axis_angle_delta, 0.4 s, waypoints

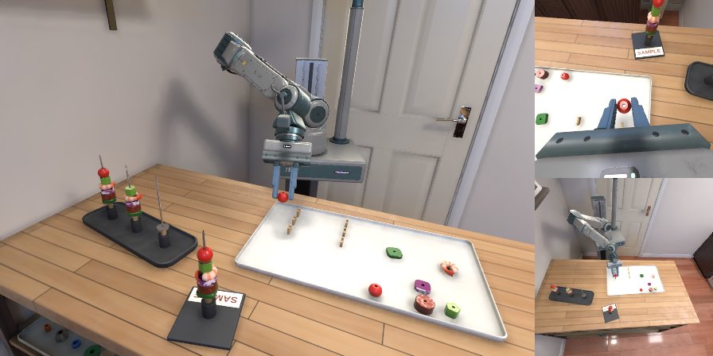R 636 -87 140, 57 -5 -82, -9 -100 -1, 25. Camera 1259 -88 471, -90 -5 -42, -7 100 3

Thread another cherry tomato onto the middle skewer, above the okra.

position: -0.6 -10.6 2.5; rotation: -0.01 0.00 -1.00 18.5; gripper: 2.5
